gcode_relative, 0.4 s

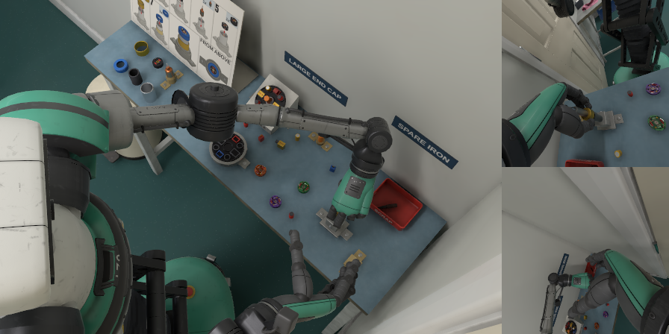R 436 -10 378, 34 91 -22, 80 -40 -44, 96, tips 15 -12 123, 21 106 124, 4 106 125, -13 107 122, -28 104 102. L 526 148 105, 1 -1 -100, 52 86 0, 18, tips 16 -28 124, 24 -62 125, 6 -62 125, -10 -42 56, -22 -41 51. Base. Camera 320 -202 1166, 2 41 -91, 99 -11 -3

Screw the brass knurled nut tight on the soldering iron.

T2 G91 G1 X0.7 Y0.2 Z1.5 A-0.1 B-0.4 C-3.2 S3.4
